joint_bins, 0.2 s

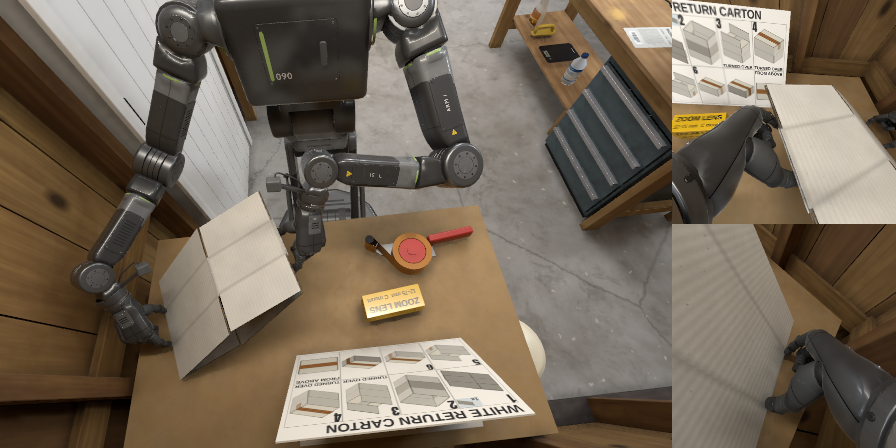R joints 25 30 5 57 56 -66 -43, 512 -420 24, -6 16 -99, 94 33 -1, 52, tips 14 0 124, 15 91 125, 6 44 74, -10 40 66, -22 39 59. L joints 50 20 -75 117 20 -83 120, 394 -74 193, 5 -62 -78, -92 -32 20, 49, tips 16 -3 124, 15 -91 125, 6 -44 74, -10 -40 66, -22 -39 60. Torso joints 388. Base. Camera 677 61 874, -46 -2 -89, 5 100 -4

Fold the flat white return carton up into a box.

128 128 128 128 128 129 128 98 128 129 128 128 128 128 128 128 128 128 128 128 128 128 128 137 126 122 133 128 112 126 131 128 128 128 128 128 128 128 128 128 128 128 128 128 128 128 128 128 128 128
